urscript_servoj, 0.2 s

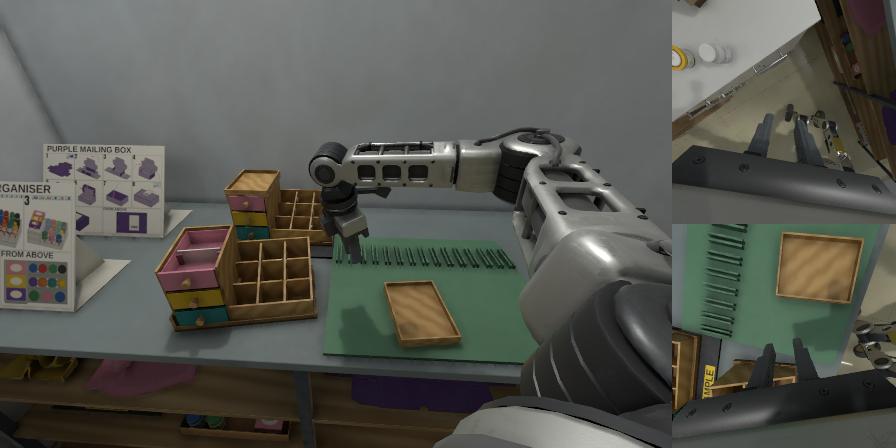R joints 98 67 -102 98 83 -95 141, 427 -406 997, -8 -23 -97, -94 34 -1, 26. L joints 103 67 -77 102 101 -113 38, 400 341 1158, 0 0 -100, 0 -100 0, 30. Torso joints 461. Base. Head -43 31. Camera 106 -61 1357, 63 -58 -52, -68 -73 0
servoj([1.7024, 1.1609, -1.7882, 1.7032, 1.4526, -1.6530, 2.4562]) # right
rq_move(196) # right
servoj([1.8025, 1.1657, -1.3478, 1.7786, 1.7657, -1.9742, 0.6600]) # left
rq_move(185) # left
set_torso([0.461])
set_base([0.000, 0.000, 0.0000])
set_head([-0.7452, 0.5495])

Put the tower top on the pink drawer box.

servoj([1.6536, 1.2753, -1.7856, 1.6370, 1.4380, -1.6126, 2.4503]) # right
servoj([1.8022, 1.1655, -1.3483, 1.7785, 1.7648, -1.9739, 0.6597]) # left
set_base([0.000, 0.000, -0.0003])
set_head([-0.7439, 0.5499])
